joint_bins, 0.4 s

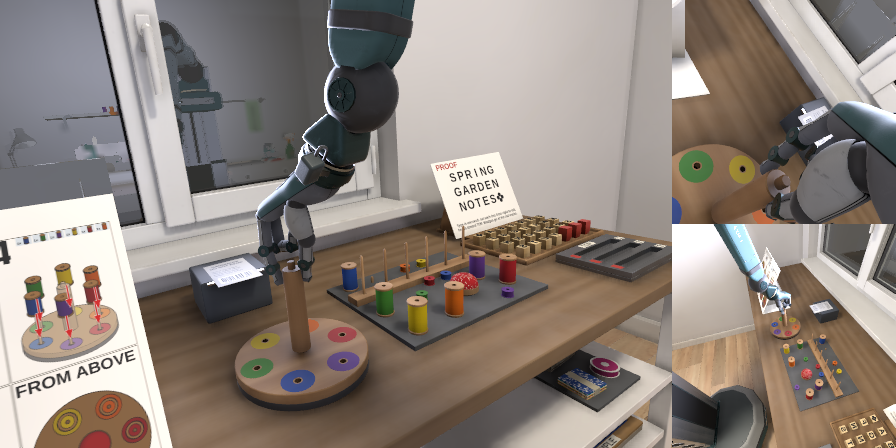R joints -28 70 96 -23 0, 555 276 136, 0 0 -100, 89 46 0, 3, tips 6 33 125, 28 58 126, 6 45 69. Torso joints 863. Base. Camera 97 427 323, 87 -42 -26, -45 -89 -9

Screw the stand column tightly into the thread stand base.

128 128 128 128 128 0 131 130 126 126 128 128 128 128 128 128 128 128 128
